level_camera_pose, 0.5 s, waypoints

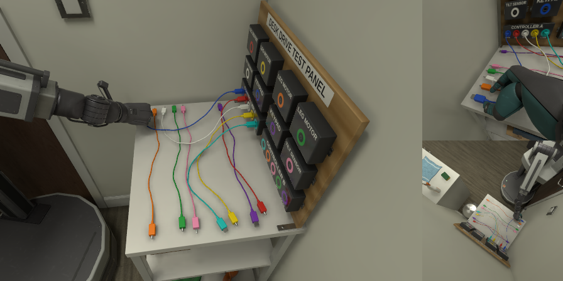R -241 607 717, -15 74 65, 98 4 17, 10, tips 16 27 122, 15 68 123, 6 36 87, -8 31 78, -19 32 70. Base. Camera 644, 2 72 69, 100 -2 0
R440652429485574565598504517010t500500500i500500500m500500500r500500500l500500500 B500500500

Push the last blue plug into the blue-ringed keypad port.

R439655435485574565599505516009t501501499m500499499r500500499
